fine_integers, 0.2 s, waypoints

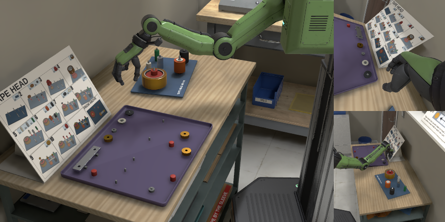R 689 12 123, -1 0 -100, 91 42 -1, 39, tips 15 20 125, 24 74 126, 7 74 126, -10 40 66. Base. Camera 467 1477 918, 5 -84 -54, -100 -4 -2
68923,1187,12334,-16910,-26391,29,3879,1475,2010,12474,2384,7420,12588,653,7359,12584,-988,4022,6589,0,0,0

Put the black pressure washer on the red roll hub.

68931,1396,12313,-16943,-26432,43,3871,1464,2025,12473,2381,7477,12583,650,7437,12580,-986,4021,6599,2,0,690
